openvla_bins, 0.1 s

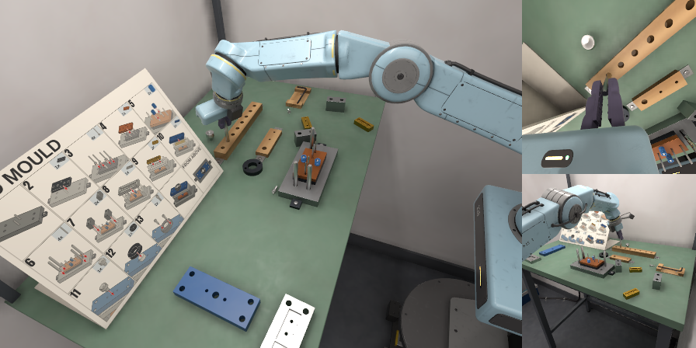R -91 -137 820, -14 46 87, 81 -46 37, 9. Camera 570, -6 -70 -71

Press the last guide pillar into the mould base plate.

128 123 123 128 128 128 0
